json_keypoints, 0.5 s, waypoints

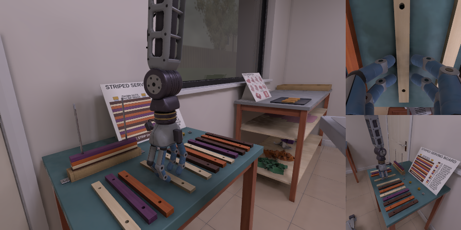R 620 -41 862, 0 0 -100, -26 -97 0, 25, tips 18 -21 147, 18 20 147, -18 21 147, -18 -21 147. Base. Camera 385 331 1132, 48 -85 -23, -87 -49 -4
{"arm": {"points": [620.3, -41.0, 982.5, 625.6, -19.6, 862.4, 614.0, -63.1, 862.6], "thumb": [18.4, -20.5, 146.8], "index": [18.4, 20.5, 146.8], "middle": [-18.4, 20.7, 146.8], "ring": [-18.4, -20.6, 146.6]}, "base": [0.0, 0.0, 0.000]}

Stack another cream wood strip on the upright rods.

{"arm": {"points": [620.1, -41.7, 973.5, 624.3, -21.7, 853.5, 614.1, -60.5, 853.4], "thumb": [18.4, -16.4, 146.7], "index": [18.4, 16.6, 146.6], "middle": [-18.4, 16.8, 146.7], "ring": [-18.4, -17.6, 146.6]}, "base": [0.0, 0.1, 0.000]}
